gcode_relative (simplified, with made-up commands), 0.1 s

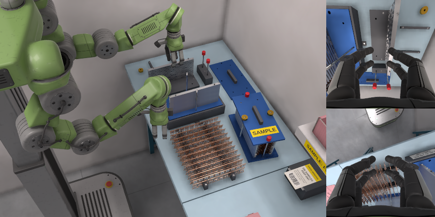R 395 -159 151, 0 -1 -100, 31 95 -1, 21, tips 18 -18 147, 18 18 146, -18 18 146, -18 -18 147. L 590 192 173, 1 -1 -100, 1 100 -1, 32, tips 18 24 146, 18 -24 146, -18 -24 147, -18 24 146. Base. Camera 154 -971 1278, 20 62 -76, 94 -34 -3

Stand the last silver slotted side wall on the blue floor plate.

T1 G91 G1 X0.0 Y0.4 Z0.0 A0.0 B0.0 C0.0 S21.3
T2 G91 G1 X-0.6 Y10.2 Z-5.8 A0.0 B0.0 C0.0 S31.4
